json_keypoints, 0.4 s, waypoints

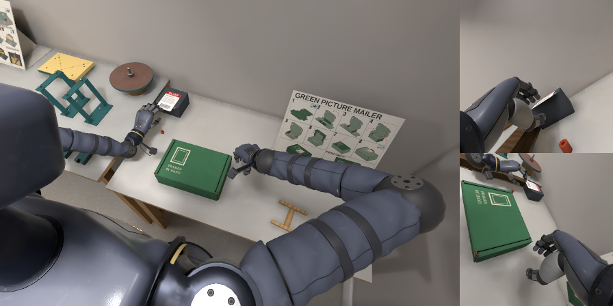R 477 -170 156, 1 0 -100, 75 66 0, 41, tips 15 19 125, 21 75 125, 4 75 125, -13 76 121, -28 78 109. L 646 271 77, 85 -4 -53, -53 3 -85, 32, tips 15 -23 124, 21 -71 125, 4 -70 125, -12 -72 122, -28 -74 109. Base. Camera 81 -221 885, 51 13 -85, 32 -95 4
{"right": {"points": [475.9, -169.3, 276.2, 453.9, -189.9, 156.1, 499.7, -149.2, 156.3], "thumb": [15.3, 18.9, 124.6], "index": [21.0, 75.2, 125.3], "middle": [4.2, 75.2, 125.1], "ring": [-12.7, 75.6, 121.5], "little": [-27.9, 78.1, 109.1]}, "left": {"points": [544.4, 275.2, 140.2, 632.3, 271.7, 54.5, 660.0, 270.3, 99.0], "thumb": [14.7, -23.1, 124.1], "index": [21.2, -70.6, 125.1], "middle": [4.2, -70.5, 125.2], "ring": [-12.4, -71.6, 121.7], "little": [-27.6, -73.9, 109.2]}, "base": [0.0, 0.0, 0.000]}

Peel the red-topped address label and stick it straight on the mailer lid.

{"right": {"points": [476.1, -169.3, 276.0, 453.8, -190.1, 155.9, 500.1, -149.1, 156.2], "thumb": [15.5, 18.6, 124.6], "index": [21.0, 75.4, 125.8], "middle": [4.2, 75.7, 125.5], "ring": [-12.7, 75.4, 121.4], "little": [-27.8, 78.6, 109.1]}, "left": {"points": [590.3, 273.7, 140.6, 678.1, 270.3, 54.7, 706.0, 268.9, 99.6], "thumb": [14.8, -22.7, 124.2], "index": [21.1, -70.8, 125.1], "middle": [4.2, -70.7, 125.3], "ring": [-12.5, -72.0, 121.7], "little": [-27.5, -74.4, 109.1]}}
